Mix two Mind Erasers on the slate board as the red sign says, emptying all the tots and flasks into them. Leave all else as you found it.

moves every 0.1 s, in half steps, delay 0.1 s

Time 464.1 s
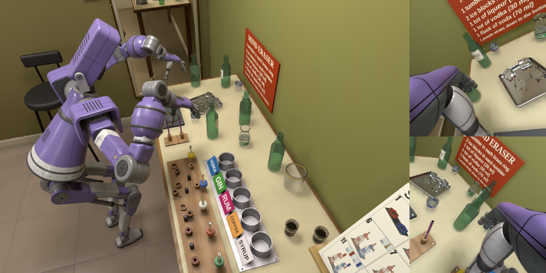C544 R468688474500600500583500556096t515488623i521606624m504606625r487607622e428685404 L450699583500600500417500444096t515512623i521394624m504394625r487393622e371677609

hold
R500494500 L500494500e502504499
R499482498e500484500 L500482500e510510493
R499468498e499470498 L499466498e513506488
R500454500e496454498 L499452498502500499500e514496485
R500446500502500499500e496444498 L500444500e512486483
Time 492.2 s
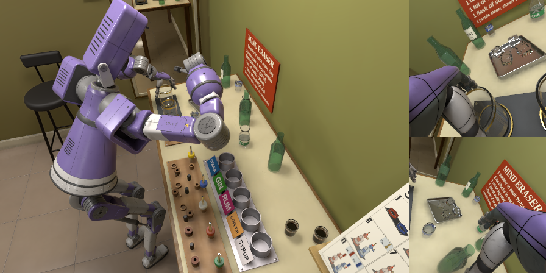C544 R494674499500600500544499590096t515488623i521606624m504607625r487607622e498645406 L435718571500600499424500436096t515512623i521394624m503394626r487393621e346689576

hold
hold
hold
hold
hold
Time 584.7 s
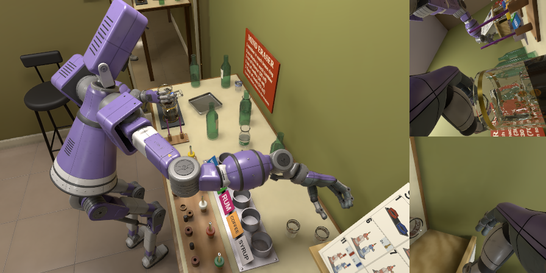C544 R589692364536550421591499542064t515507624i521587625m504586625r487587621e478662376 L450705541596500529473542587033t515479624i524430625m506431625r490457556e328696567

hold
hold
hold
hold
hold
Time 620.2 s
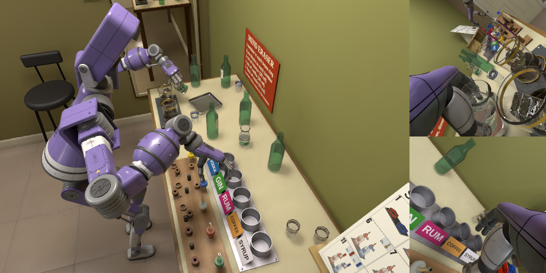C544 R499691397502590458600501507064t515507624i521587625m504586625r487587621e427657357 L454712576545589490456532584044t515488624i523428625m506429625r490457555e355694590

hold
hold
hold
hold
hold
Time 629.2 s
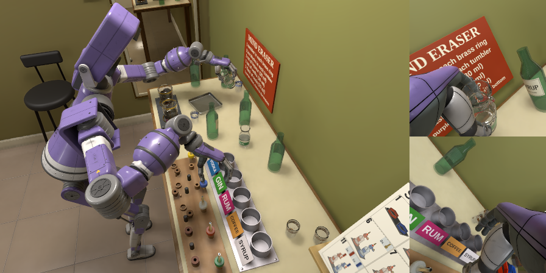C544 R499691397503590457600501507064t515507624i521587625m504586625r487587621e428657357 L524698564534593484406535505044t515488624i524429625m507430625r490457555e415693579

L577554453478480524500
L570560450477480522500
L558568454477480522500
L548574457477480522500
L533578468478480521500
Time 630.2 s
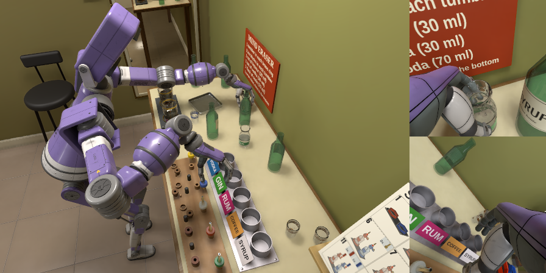C544 R499691397503590457600501507064t515507624i521587625m504586625r487587621e428657357 L545728548512591461404501472045t515489624i524429625m507430625r490457555e442684551

Lt500501500i500499500m500499500
Lt500501500i500498500m500498500
Lt500501500i500498500m500498500
Lt500503500i500493500m500493500r500501502
Lt500506500i500489500m500487500r500501505
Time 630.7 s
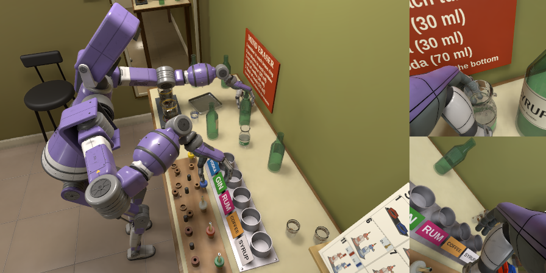C544 R499691397503590457600501507064t515507624i521587625m504586625r487587621e427657357 L545729548512591461404501472051t515492624i524425626m507426626r490457555e442684550

Lt500509500i500485500m500484500r500501506
Lt500505500i499489500r500501505
Lt500501500r500501505
R501500502t500498500i500502500m500503500r500503500 Lt500498500r500501504
R506496508503498500500t500496500i500504500m500505500r500505500 L499492506r500501503
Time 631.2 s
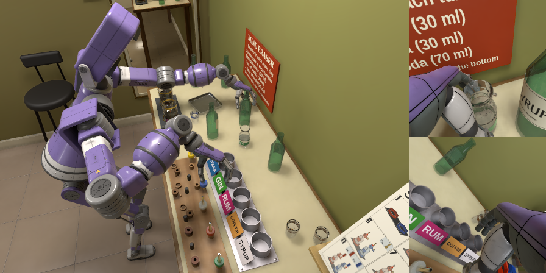C544 R499691397503590457600501507065t515507624i521587625m504586625r487587621e427657357 L545729548512591461404501472075t515499624i524409626m507409626r490459564e442684550

R514494519508498501500 L497480510
R530494537516494505500 L494458519
R543496555523492508500 L490442527
R554500572529490509500 L477428537498502501500
R563504585533488508500 L463420545498506501500
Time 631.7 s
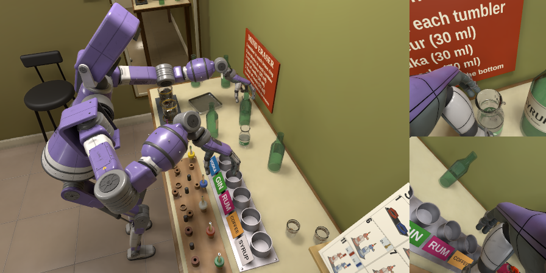C544 R506690407500595470599504512072t515503624i521590625m504591625r487591621e433655360 L543719553512591461404501472074t515498624i523409626m507409626r490460566e440683554

R564510589534486509500 L447424547500508500500
R563514588534486509500 L437430542500508500500
R558520589536488508500e550498540 L423438537500508500500
R558526591537488510500e551502545 L415442533498508501500
R556532593537486510500e549510546 L410446530500510503500e444506559
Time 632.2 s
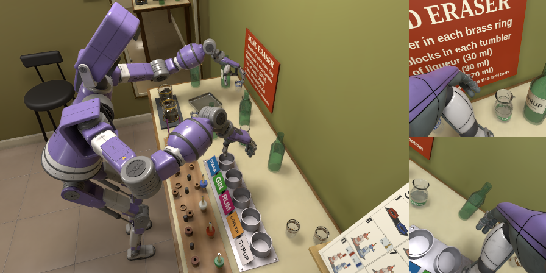C544 R522694431493600500597507525072t515503624i521590625m504591625r487591621e448654370 L527700564510591461402501478074t515498624i523409626m507409626r490460566e431684568

R552536591537486510500 L410452527500512503500
R550536590539488509500 L409448525498514501500
R547542590536488508500 L408454524498514501500
R545544591536488508500 L406454525498516501500
R542546591536488508500 L406456525498516501500
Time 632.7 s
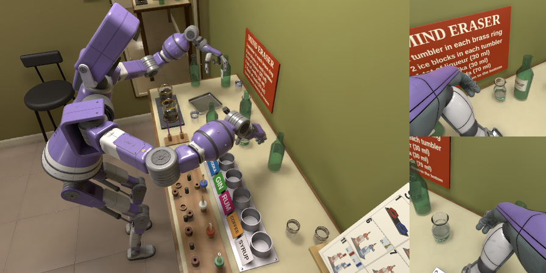C544 R535703456482593531592505538072t515503624i521590625m504591625r487591621e461659384 L503687571506592460401501488074t515498624i523409626m507409626r490460566e416685582

R538544581533490508500 L406454525498518501500
R529536566528492507500 L412456526498518501500
R520528547521494504500 L419460525498516501500
R510518527514496502500 L435470523498514501500
R504510512 L453480517498510501500
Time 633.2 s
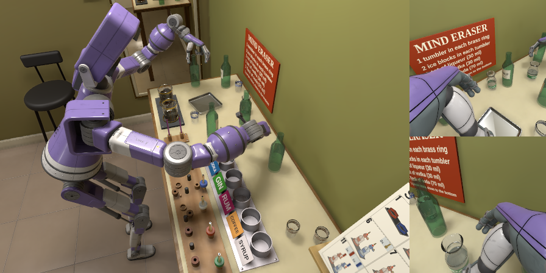C544 R543712475473582551588500547072t515503624i521590625m504591625r487591621e470671402 L480676578500592460400501502074t515498624i523409626m507409626r490460566e403683591

L471488511498506501500
hold
L498498501
L500500500
hold
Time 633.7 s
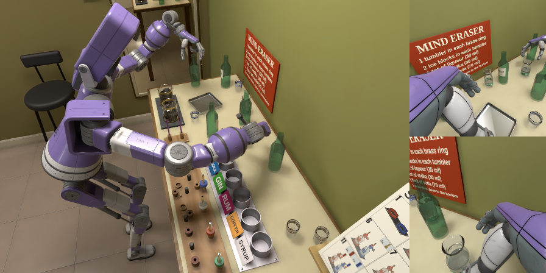C544 R543713476473581552588500547072t515503624i521590625m504591625r487591621e470673403 L475674580498591459400501506074t515498624i523409626m507409626r490460566e399681593

R498500501
R498508507
R494522515
R486542528498498501500e500512510
R479558538t500504500i500496500m500497500r500496500e500518513
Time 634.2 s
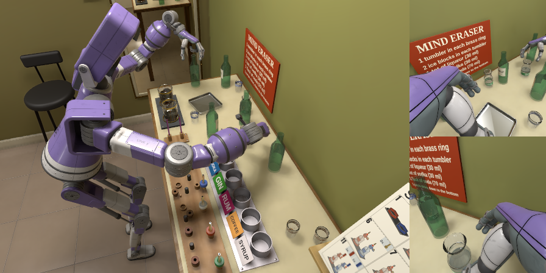C544 R542716478473581552588500547072t515503624i521590625m504591625r487591621e470674404 L475674580498591459400500506074t515498624i523409626m507409626r490460566e399681593

R479558538t500506500i500494500m500495500r500494500
R483550530t500506500i500494500m500495500r500494500
R490532520t500505500i500494500m500495500r500494500
R492520513t500505500i500494500m500495500r500495500
R496510508t500505500i500495500m500495500r500495500
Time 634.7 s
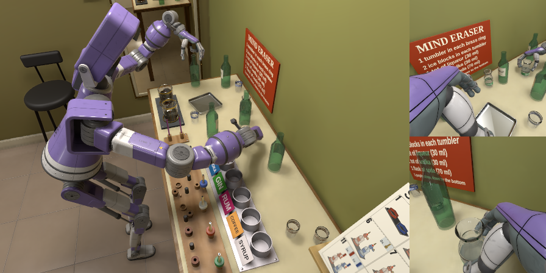C544 R538728485472581551588500548058t515510624i521582625m504585625r487583621e470679407 L475674580498591459400500506074t515498624i523409626m507409626r490460566e399681593

Ri500495500m500495500r500495500
Rt500504500i500495500m500495500r500495500
Rt500499500i499500500m500495500r500495500
Ri500501500m500495500r500496500
Rm500496500r500496500
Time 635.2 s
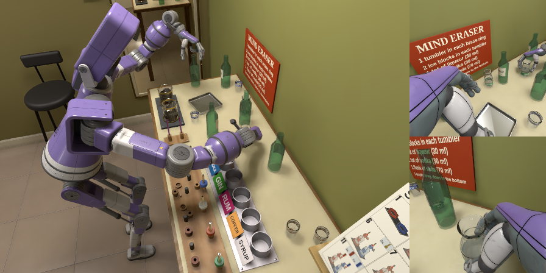C544 R537729486472581551588500548050t515513624i521579625m504577625r488576621e470680408 L475674580498591459400500506074t515498624i523409626m507409626r490460566e399681593

Rt500508500i500496500m499500500
Rt501522497i500489499m500497499
Rt502533493i499483497m500493498
Rt502532491i499481496m500490497
Rt502533491i499478495m500488497r500499500
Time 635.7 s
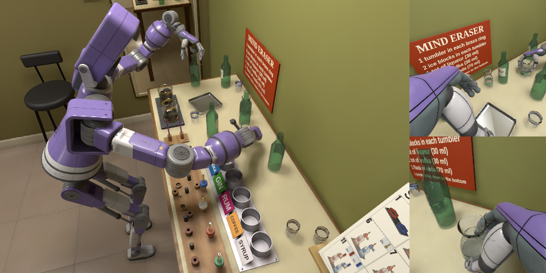C544 R537729486472581551588500548046t515517624i521578625m504577625r488572621e470680407 L475674580498591459400500506074t515498624i523409626m507409626r490460566e399681593

R500490500m501487497r500498500
R498478501499498498500
R498458507498492494500t503532491m501488497
R491446514496484488500
R478436531492476483500
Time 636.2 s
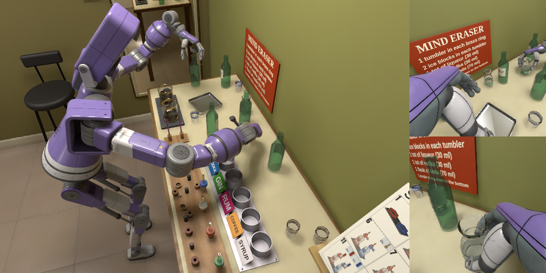C544 R537723487472582549586499551045t515517624i521578625m504576625r488570621e470678407 L475674580498591459400500506074t515498624i523409626m507409626r490460566e399681593

R467440547491472482500
R458446561490470480500e512464519
R453454567490470480500e511466522
R447460572490470480500e510470527
R442470573490470480500e509478533
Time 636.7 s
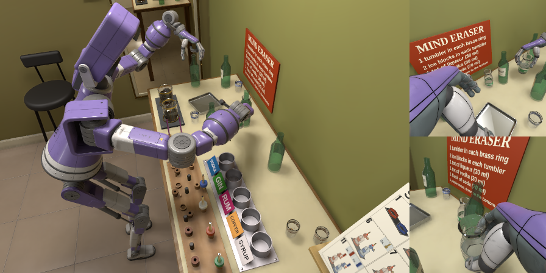C544 R527710500477591535569490572045t515517624i521578625m504576625r488570621e472669410 L475674580498591459400500506074t515498624i523409626m507409626r490460566e399681593

R437472577492470479500e509478536
R430478580490468480500e509478543
R425480581490468480500e509478548
R422484576490470480500e506478545
R418488574493470480500e505478546
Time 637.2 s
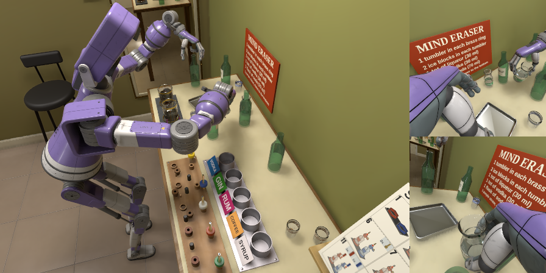C544 R510704521487597521544487589045t515517624i521578625m504576625r488570621e475663420 L475674580498591459400500506074t515498624i523409626m507409626r490460566e399681593

R414492569493470480500
R412494563490470480500
R407500556490470480500
R410504547490470480500
R409510538492470479500e496482545
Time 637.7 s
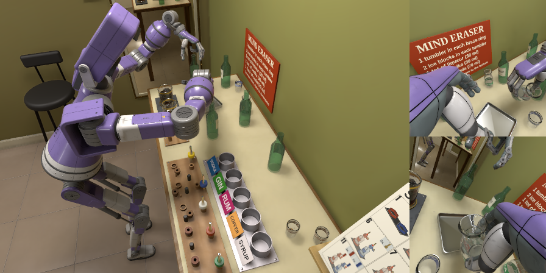C544 R488703537500599511516489598045t515517624i521578625m504576625r488570621e475658433 L475674580498591459400500506074t515498624i523409626m507409626r490460566e399681593

R407516529492470479500e495480544
R413522520490470480500
R428528511492472483500
R442532503492478486500
R463526497496486491500
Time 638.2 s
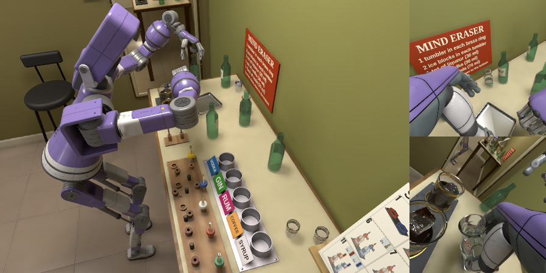C544 R467709543516599505488497599045t516517624i521578625m504576625r488570621e474655443 L475674580498591459400500506074t515498624i523409626m507409626r490460566e399682593

R479516498498490494500
R490510500
R497502500
hold
hold
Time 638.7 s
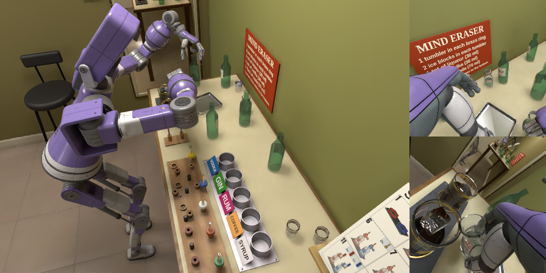C544 R463712542520598504482499598045t516517624i521578625m504576625r488570621e474656445 L475674580498591459400500506074t515498624i523409626m507409626r490460566e399682593

R500498500499500498500
hold
hold
R500500500
hold
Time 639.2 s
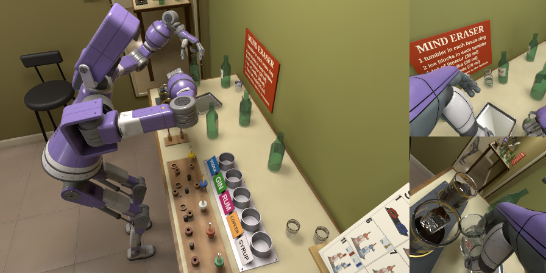C544 R463712542521598504482500598045t516517624i521578625m504576625r488570621e474656445 L475674580498591459400500506074t515498624i523409626m507409626r490460566e399682593

hold
Rt501532491
hold
hold
hold
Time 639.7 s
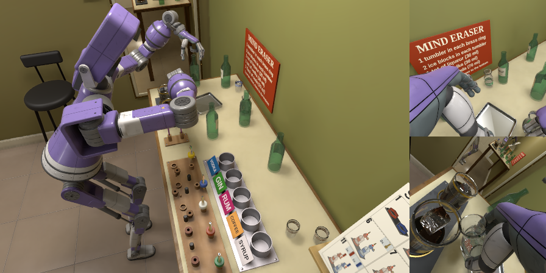C544 R463712542521598504482500598045t515517624i521578625m504576625r488570621e474656445 L475674580498591459400500506074t515498624i523409626m507409626r490460566e399682593

hold
hold
hold
R500498500501500494500
R500496500502500489500
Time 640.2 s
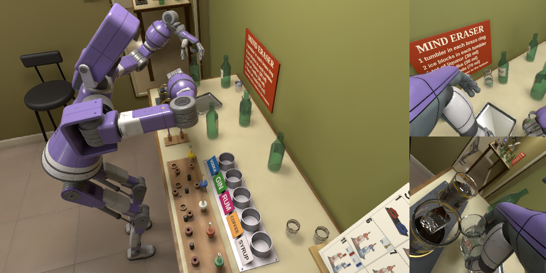C544 R463712542521598504482500598045t515517624i521578625m504576625r488570621e474656445 L475674580498591459400500506074t515498624i523409626m507409626r490460566e399682593

R497496500503500480500
R497496500506500471500
R497496500505500464500e498482507
R499494498505500464500
R497492500505500469500
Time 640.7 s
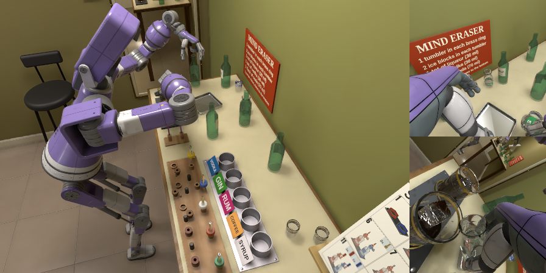C544 R463711542543590507483500598045t515517624i521578625m504576625r488570621e473653446 L475674580498591459400500506074t515498624i523409626m507409626r490460566e399682593

R494494499505500476500
R496494498503500480500t503535490i499477495m500487497r500498500
R497496500503500480500
R497496500503500480500
R494496499504500482500
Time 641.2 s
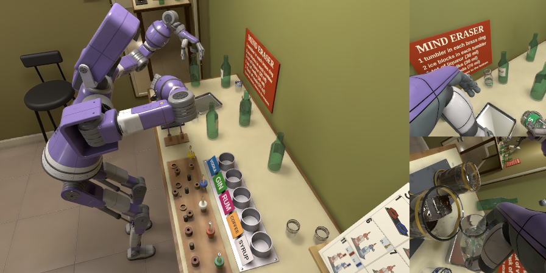C544 R463709542561579510483501599045t516517624i521578625m503576625r488569621e473653449 L475674580498591459400500506074t515498624i523409626m507409626r490460566e399682593

R494494499504500482500
R496494498501500482500
R496492498501500482500e495490514
R496492501503500480500e493490518
R494492499504500482500
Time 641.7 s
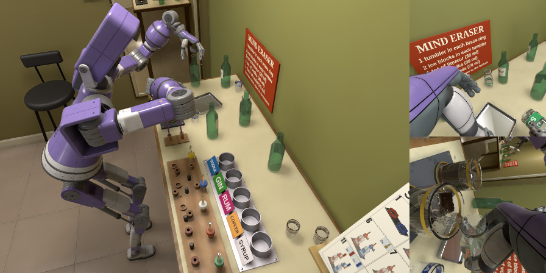C544 R463707542573567512483501599045t516517624i520577625m503576625r488569621e472653452 L475674580498591459400500506074t515498624i523409626m507409626r490460566e399681593

R494494499504500482500
R494492499504500482500
R494492499503500480500
R494492499503500480500
R493494500503500480500e496512515
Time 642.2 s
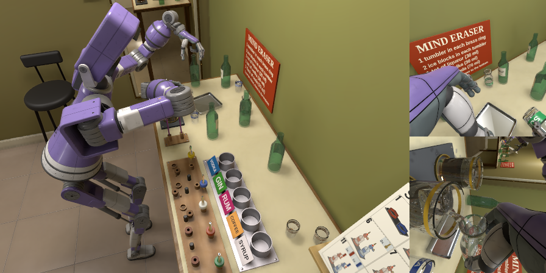C544 R462705542583553514483500599045t516517624i520577625m503576625r488569621e470652456 L475674580498591459400500506074t515498624i523409626m507409626r490460566e399681593

R493494498504500482500e497520512
R493494498504500482500e499522508
R493492498503500480500
R492494499503500480500e495520514
R493496500503500480500
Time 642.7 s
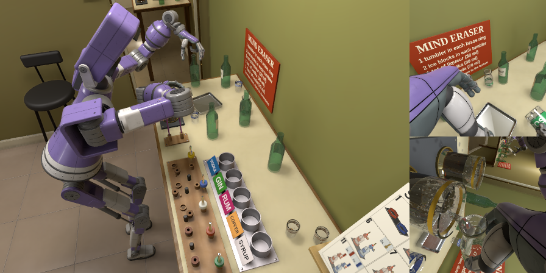C544 R460703542591538516483500599045t516517624i520577625m503576625r488569621e469656459 L475674580498591459400500506074t515498624i523409626m507409626r490460566e399681593

R493496498502500483500e494522512
R493494498502500483500e496524508
R493496498504500485500
R494498499503500488500e496522505
R496498501501500492500
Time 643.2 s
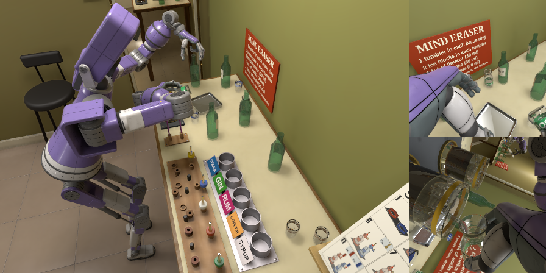C544 R459701541596523517483500598045t516517624i520577625m503576625r488569621e468661462 L475674580498591459400500506074t515498624i523409626m507409626r490460566e399682593

hold
Re498506501
hold
hold
hold
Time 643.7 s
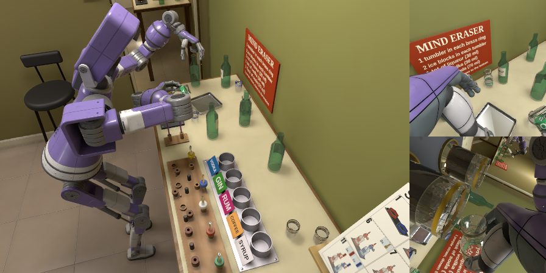C544 R458701542596521517483500599045t516517624i520577625m503576625r488569621e468664462 L475674580498591459400500506074t515498624i523409626m507409626r490460566e399681593

hold
hold
hold
hold
hold
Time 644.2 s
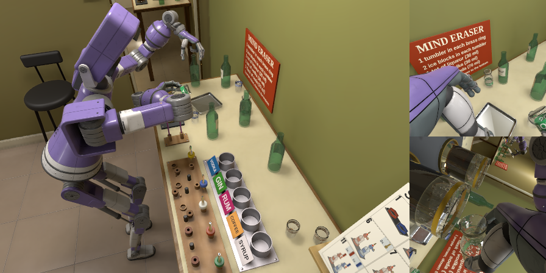C544 R458701542596521517483500599045t516517624i520577625m503576625r488569621e468664462 L475674580498591459400500506074t515498624i523409626m507409626r490460566e399681593

hold
hold
hold
hold
hold
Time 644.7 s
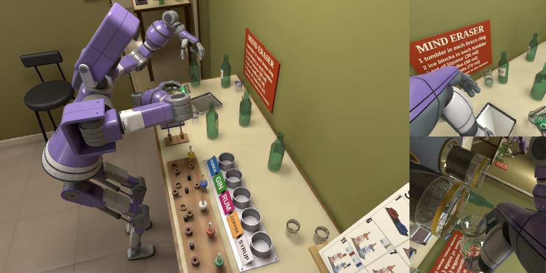C544 R458701542596521517483500599045t516517624i520577625m503576625r488569621e468664462 L475674580498591459400500506074t515498624i523409626m507409626r490460566e399681593

hold
R502498499500500503500e502510493
R503498500499500508500e507520482
R506500501498500517500e509524476
R511498502497500522500
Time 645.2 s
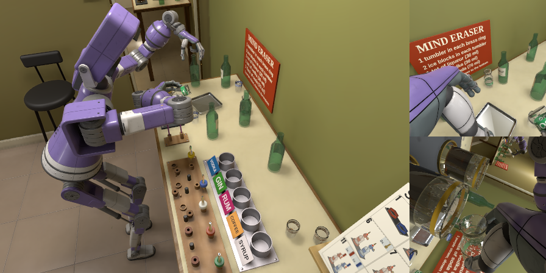C544 R459701542595525517483500599045t516517624i520577625m503576625r488569621e469666461 L475674580498591459400500506074t515498624i523409626m507409626r490460566e399682593

R513500500495500531500
R514498502495498536500
R514500502494498539500
R514498502494500539500
R513490500496504535500
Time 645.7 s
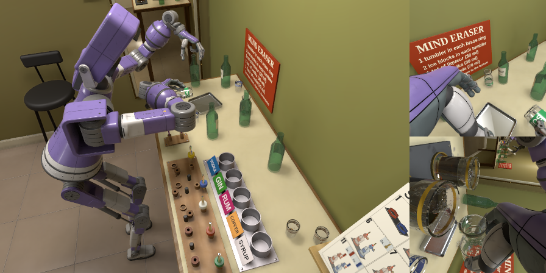C544 R462702542583553515482500598045t516517624i520577625m503576625r488569621e471668453 L475674580498591459400500506074t515498624i523409626m507409626r490460566e399682593

R517480500503508530500
R530470493510514530500e507492472
R542466489513518530500
R551466485514520529500
R554474482514520529500
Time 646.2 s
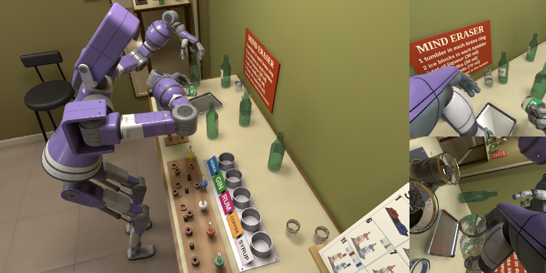C544 R468696540566574511494490599045t516517625i520577625m503576625r488569621e473666446 L475674580498591459400500506074t515498624i523409626m507409626r490460566e399681593

R557478480514522529500
R560480477514522529500
R565484474514520529500
R567488473514520529500
R573490468514522529500e502504456
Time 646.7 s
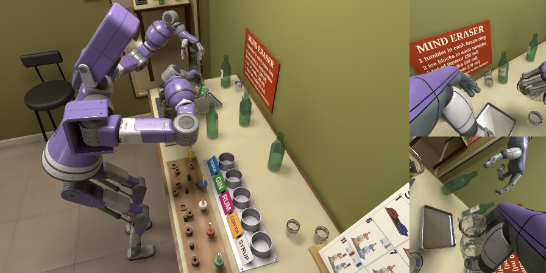C544 R484692534546588511517479596045t516517625i520577625m503576625r488569621e475669435 L475674580498591459400500506074t515498624i523409626m507409626r490460566e399681593

R577494463514522529500
R582498456514520529500
R586506451514520529500
R590512443515520526500
R591522438515520526500
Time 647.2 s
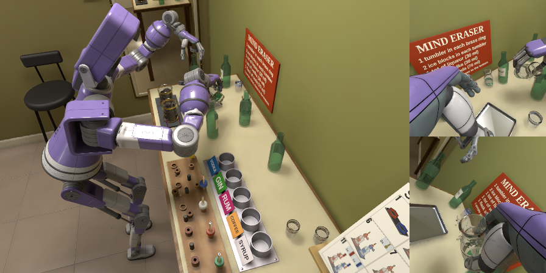C544 R504692523523596517542475587045t516517625i520577625m503576625r488569621e474672423 L475674580498591459400501506074t515498624i523409626m507409626r490460566e399682593

R587530433514520529500
R583536431514520529500
R575542429514522529500e489516466
R563546433513522528500
R554550435514522529500
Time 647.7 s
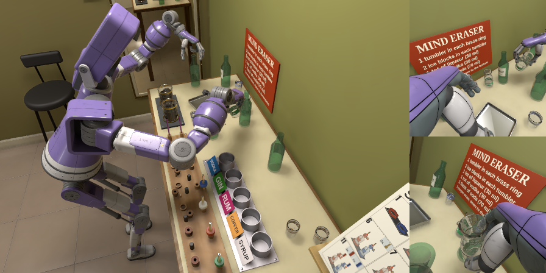C544 R524701506502596527563478575045t516517625i520577625m503576625r488569621e472677413 L475674580498591459400500506074t515498624i523409626m507409626r490460566e399681593

R547552440514520529500
R539550446514520529500
R533550451513520528500
R528554454514522529500
R525554459513520528500
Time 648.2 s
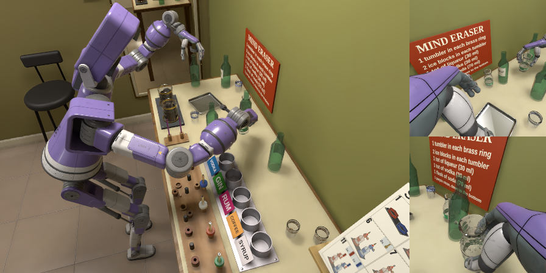C544 R534714492483590541580489559045t516517625i520577625m503576625r488569621e469683408 L475674580498591459400500506074t515498624i523409626m507409626r490460566e399681593

R518556467512518526500
R512552479510516523500
R506542491505510514500
R502528499502504506500t501527494i500483497m501490498
R500518500t500509499i500494500m500497500
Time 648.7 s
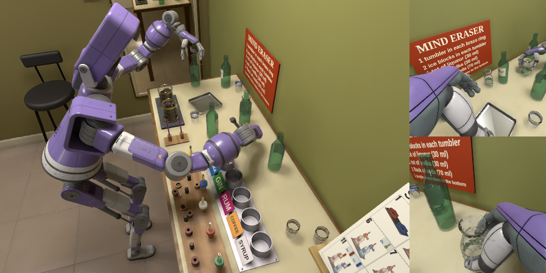C544 R538727486472581552588500547045t516517625i520577625m503576625r488569621e467689410 L475674580498591459400500506074t515498624i523409626m507409626r490460566e399681593

R500510500t500499500i500501500m500501500r500501500
Rt500499500i500501500r500502500
R500502500500500500500t500499500i500502500m500502500r500503500
Rt500499500i500502500m500502500r500503500
Rt500494500i500505500m500506500r500507500
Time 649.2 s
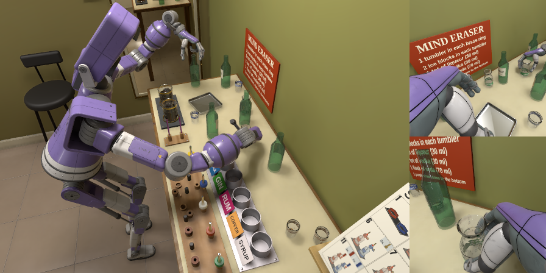C544 R538729486472581552588500547051t516513625i521580626m503578626r488571621e466690410 L475674580498591459400500506074t515498624i523409626m507409626r490460566e399681593

Rt500490500i500510500m500510500r500514501
Rt499489500i500511500m501511500r500515501
Rt499494500i500506500r500513500
hold
hold
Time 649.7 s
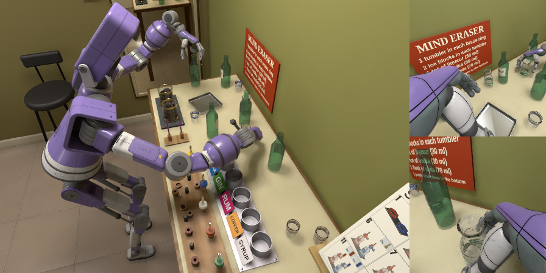C544 R538729486472581552588500547074t515502625i521591626m504591626r487589622e466691410 L475674580498591459400500506074t515498624i523409626m507409626r490460566e399681593

R502494496
R503486490
R508472481
R513462478e506476488
R515456474e509472488
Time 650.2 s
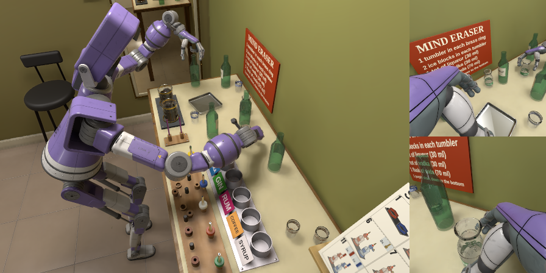C544 R539725483472581552588500547074t515502625i521591626m504591626r487591622e467689409 L475674580498591459400500506074t515498624i523409626m507409626r490460566e399681593

R513460473
R512468479
R508482487
R504492495
hold
